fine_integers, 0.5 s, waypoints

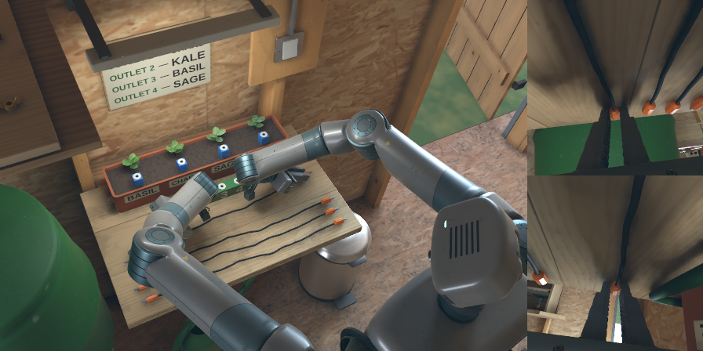R 675 -229 18, -2 -79 -61, 100 -2 0, 14. L 696 318 17, 3 78 -62, -100 4 0, 14. Base. Camera -40 521 1314, 47 -39 -79, -57 -82 7
67535,-22880,1771,16953,16533,-8347,1435,69565,31813,1740,-16450,17110,7992,1434,0,0,0

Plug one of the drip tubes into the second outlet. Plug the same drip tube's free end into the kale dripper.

68678,-22497,5785,18943,16564,-6594,0,70117,29814,5268,-18274,17581,6365,0,-9,-39,1
